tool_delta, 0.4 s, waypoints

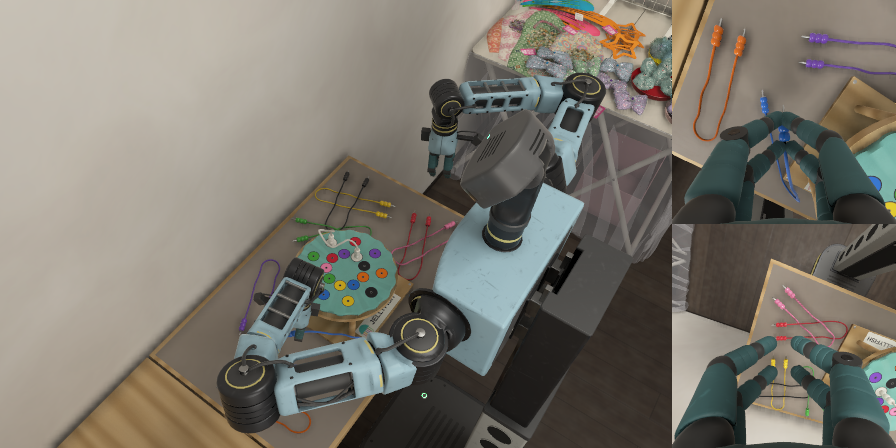R 268 1124 1050, 8 100 -2, -27 0 -96, 13, tips 19 -15 131, 19 15 131, -19 15 131, -19 -15 131. L -97 1243 662, -16 99 1, 11 1 99, 0, tips 19 3 132, 19 -7 133, -19 -6 132, -19 9 133. Base. Camera 1360, 0 79 61, 100 0 0

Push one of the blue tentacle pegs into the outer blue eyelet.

R500500500t500500500i500500500m500501500r500500500 L494524462500465477500t500477486i500535475m500534476r500465476 B500500500
